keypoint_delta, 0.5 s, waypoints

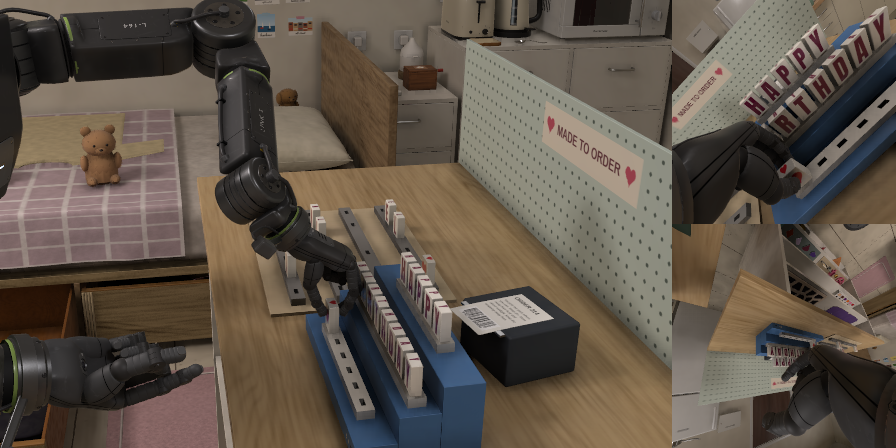R -130 402 649, 96 -25 13, 9 71 70, 29, tips 12 11 104, 12 68 105, 5 37 62, -9 34 56, -18 33 50. L 2 556 1047, 6 100 2, -99 7 -15, 14, tips 13 -23 104, 19 -50 105, 5 -49 105, -9 -36 47, -19 -35 43. Base. Camera 627, 0 38 92, 100 -1 0

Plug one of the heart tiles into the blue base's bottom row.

R500500500499497497500503503t500500500i500500500m500500499r500500500l500500500 L498494500482501498519498503t500508501i501487501m500481499r500502506l501501505 B500500500
